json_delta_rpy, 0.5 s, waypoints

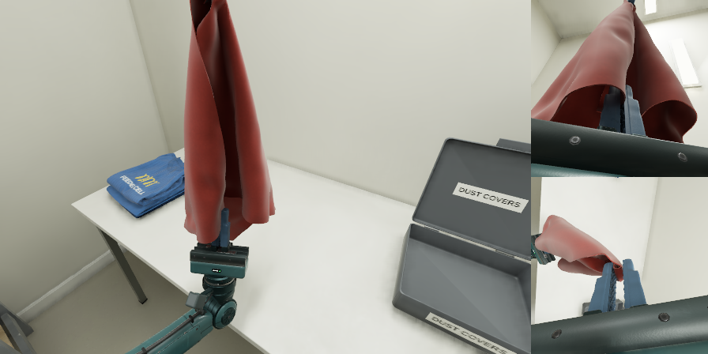R 497 -24 1496, 55 -6 -83, 79 -28 55, 10. L 469 -1 1124, 39 -14 91, -31 -95 -2, 2. Base. Head -11 34. Camera 115 -18 1450, 81 -16 -57, -20 -98 0

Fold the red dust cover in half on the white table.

{"right": {"position": {"x": 0.7, "y": 0.2, "z": 0.5}, "rotation": {"roll": 0.1, "pitch": 0.1, "yaw": 0.3}, "grip": 0.05}, "left": {"position": {"x": 0.8, "y": 0.4, "z": 0.0}, "rotation": {"roll": -0.1, "pitch": 0.0, "yaw": 0.1}, "grip": 0.00}, "base": {"forward": -2.5, "left": -34.4, "turn_left": 5.5}, "head": {"pan": -0.1, "tilt": 0.2}}
